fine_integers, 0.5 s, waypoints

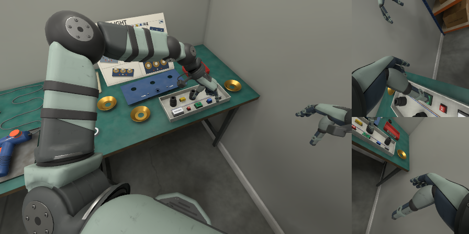R 469 -254 192, 0 0 -100, 97 23 0, 81, tips 13 -10 103, 18 89 104, 3 90 105, -11 90 102. L 538 61 123, 0 -1 -100, -18 98 -1, 60, tips 13 10 103, 13 -89 104, 5 -36 62, -9 -33 55. Base. Head 22 54. Camera 122 27 546, 54 22 -81, 37 -93 0
46898,-25405,19247,19444,24636,-9,8060,1253,-1035,10329,1775,8899,10427,331,8963,10528,-1055,8990,10218,53816,6140,12261,-2789,31255,-127,6029,1275,1040,10326,1327,-8861,10391,498,-3636,6247,-864,-3342,5533,0,0,0,3841,9441

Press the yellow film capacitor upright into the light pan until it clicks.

46907,-25390,19243,19441,24634,-8,8060,1251,-1032,10330,1776,8897,10428,329,8961,10529,-1056,8988,10219,55178,9387,9596,-5304,28282,1556,3737,1289,-579,10430,1254,-7124,10496,500,-3634,6235,-867,-3354,5508,7,0,0,3836,9439
